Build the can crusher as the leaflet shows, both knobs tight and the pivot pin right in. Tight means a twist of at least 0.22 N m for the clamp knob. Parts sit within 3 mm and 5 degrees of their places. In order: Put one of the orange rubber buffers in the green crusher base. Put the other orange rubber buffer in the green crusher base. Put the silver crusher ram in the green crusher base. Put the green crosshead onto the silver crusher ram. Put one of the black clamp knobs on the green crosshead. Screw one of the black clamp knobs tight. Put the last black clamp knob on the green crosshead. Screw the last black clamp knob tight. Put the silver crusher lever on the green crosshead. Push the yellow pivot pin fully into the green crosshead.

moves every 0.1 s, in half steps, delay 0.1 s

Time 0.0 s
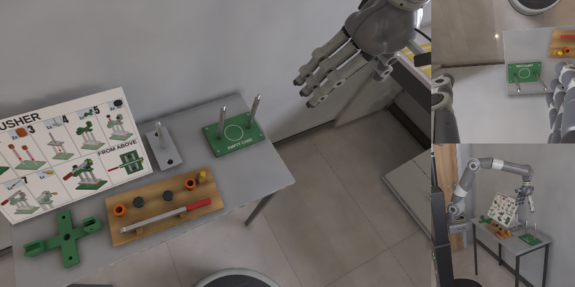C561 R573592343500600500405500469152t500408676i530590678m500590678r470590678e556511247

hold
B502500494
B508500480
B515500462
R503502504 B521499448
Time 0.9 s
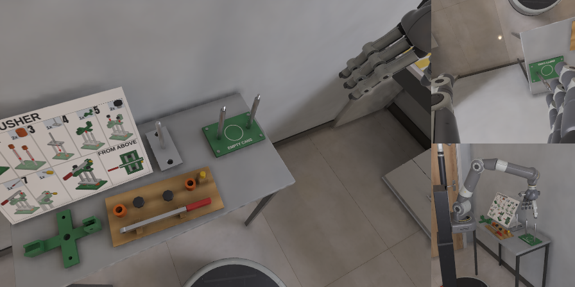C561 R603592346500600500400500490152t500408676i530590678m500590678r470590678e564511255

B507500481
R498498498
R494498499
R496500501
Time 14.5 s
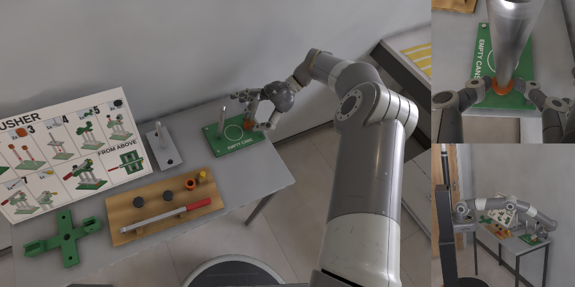C561 R543684378438573471457500590029t500471675i530610668m500524678r470611668e574584313

R500504500
R500500500
hold
Rm500497499
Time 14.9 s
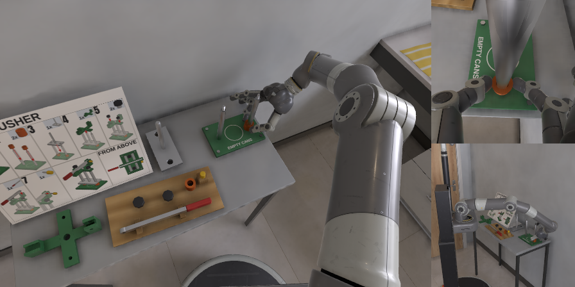C561 R542686378438573471457500590029t500471675i530610668m500524678r470611668e574585314

Rt500501500m500499500
Rt500499500m500501500
Rt500498500m500502500
Rt500496500m500503500
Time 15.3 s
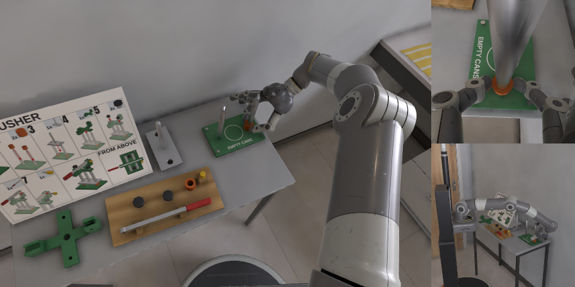C561 R542686378438573471457500591031t500471676i530610668m500525678r470611668e574585313

Rt500495500m500504500
Rt500495500i500507495m500507500r500507495
Ri500510493r500510492
Ri500511492r500511492
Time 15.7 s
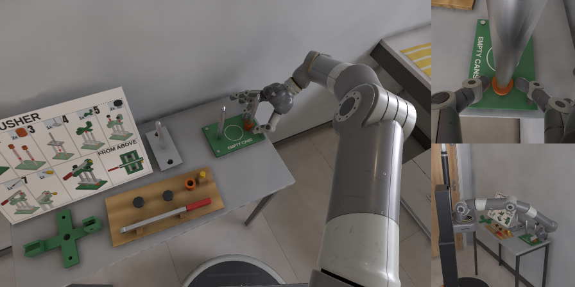C561 R542686378438573471457500591042t500466676i530613665m500531678r470614666e574585313

Ri500507494r500507494
R500498500i500505496r500505496
R500484500
R500466500
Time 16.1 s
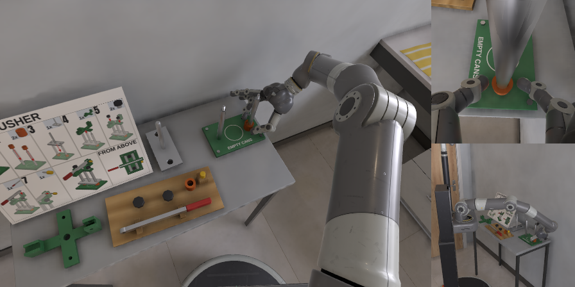C561 R542685378438573471457500591045t500464676i530623658m500533678r470624657e574585313

R500438500
R500416500502500498500
R498410498508500485500e494402475
R495414497512500472500
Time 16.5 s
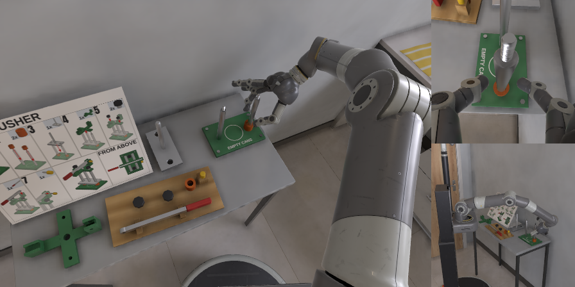C561 R543671378440575473458499591045t500464676i530624657m500533678r470625657e574574311

R493418497516500463500
R491428497519498456500i500501500
R491436495522498452500
R491428495524500447500
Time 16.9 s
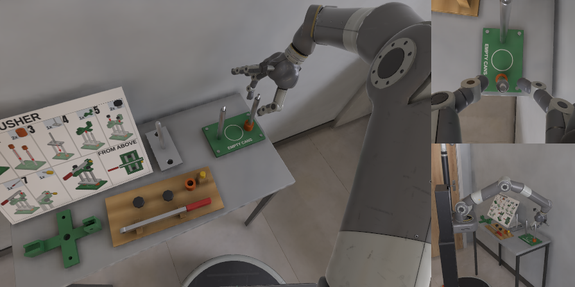C561 R542655378465592484458499591045t500464676i530625656m500533678r470625657e565548302

R491412495525500443500
R486400488521498454500
R476396476511494478500
R462420456501492494500
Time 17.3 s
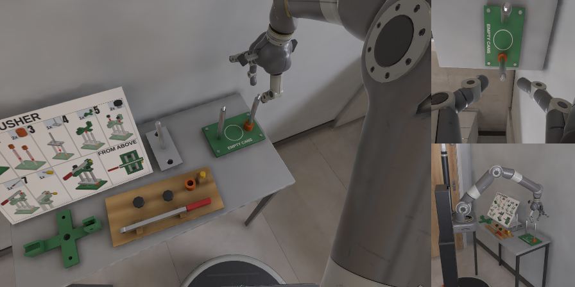C561 R539635376498600501457498590045t500464676i530624658m500533678r470625657e547526288

R442462430498490498500
R425500415498488498500
R423524411498486498500
R429538414498484498500
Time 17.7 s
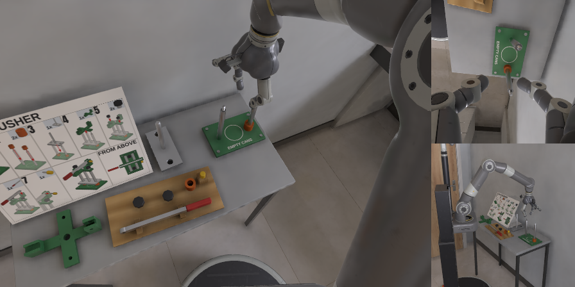C561 R526629360500600501450499587045t500464676i530624658m500533678r470625657e542516274

R429548416498482500500
R430554418498480500500
R432560422498480500500
R437564425500482500500
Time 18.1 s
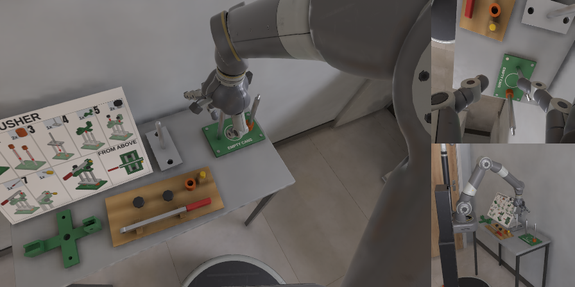C561 R511640342500600500438500578045t500464676i530624658m500533678r470625657e538512267

R439570427500484500500
R442574429500486500500
R445580434498488500500
R454582445498490502500
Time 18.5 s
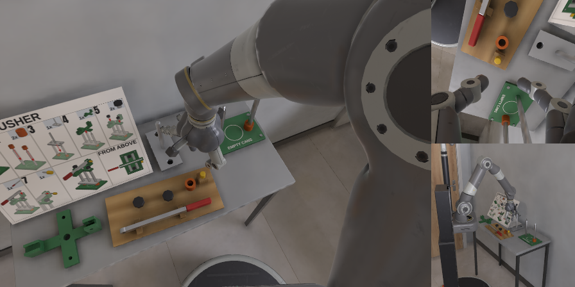C561 R497656326501600500429500571045t500464676i530624658m500533678r470625657e532513268

R465582459500492502500
R480568475
R492548489500498500500
R500526498
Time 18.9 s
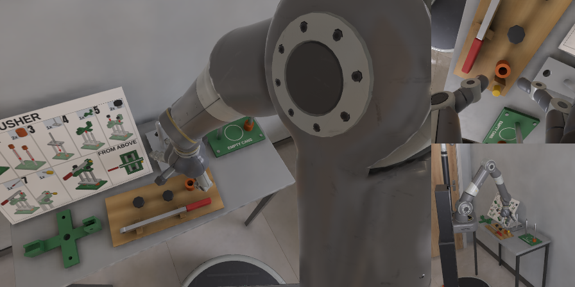C561 R491672318500600500426501567045t500464676i530624658m500533678r470625657e524519275

R500510502
hold
hold
R500510500
